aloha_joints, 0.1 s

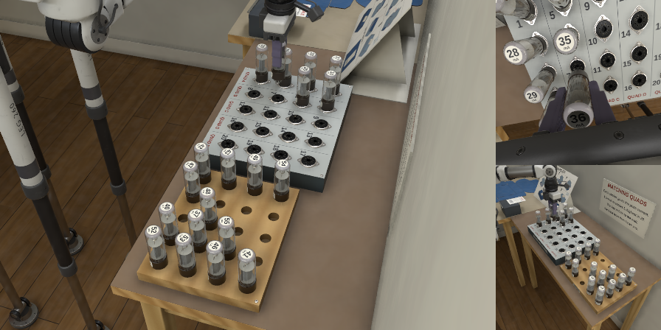R joints -83 97 79 116 79 96 146, 633 177 163, 1 0 -100, -1 -100 0, 29. Torso joints 613. Base. Camera 879 -885 861, -21 69 -69, 96 28 -1
[-1.449, 1.701, 1.381, 2.024, 1.373, 1.677, 2.556, 0.27, 0.613, 0.000, 0.000, 0.000]

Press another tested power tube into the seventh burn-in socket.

[-1.452, 1.695, 1.395, 2.032, 1.393, 1.668, 2.555, 0.19, 0.613, 0.000, 0.000, 0.000]
